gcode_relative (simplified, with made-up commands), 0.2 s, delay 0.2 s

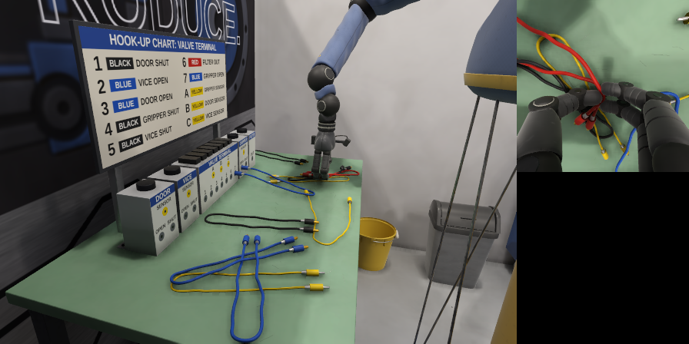R 401 -490 877, 1 -1 -100, 44 90 0, 0, tips 0 -12 158, 15 5 159, -15 6 160. Base. Camera 673 596 1287, -3 -94 -33, -100 3 0

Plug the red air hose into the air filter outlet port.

G91 G1 X-9.1 Y19.6 Z-6.7 A0.4 B-0.1 C-2.9 S0.0
M100 (thumb) 0.0 1.0 0.1
